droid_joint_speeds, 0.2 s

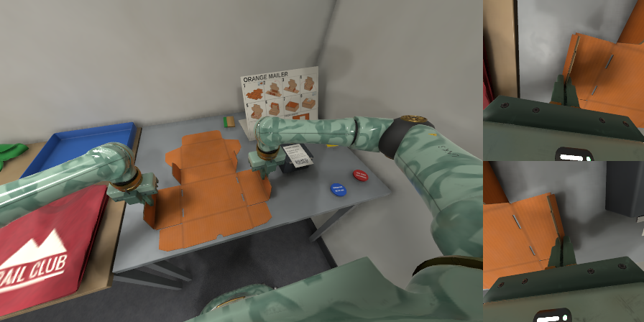R joints 80 42 -90 103 105 -101 94, 464 -197 61, -1 -3 -100, 0 -100 3, 2. L joints 77 44 -85 104 104 -102 92, 465 207 60, 1 2 -100, 0 -100 -2, 2. Torso joints 316. Base. Head -16 49. Camera 150 -21 548, 63 -18 -76, -27 -96 0

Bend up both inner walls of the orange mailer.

[0.48, -0.38, -0.29, 0.01, 0.47, -0.63, 0.69, 1.00, 0.49, -0.35, -0.31, 0.03, 0.45, -0.65, 0.72, 1.00, 0.000, 0.000, 0.000, 0.00, 0.00, 0.00]
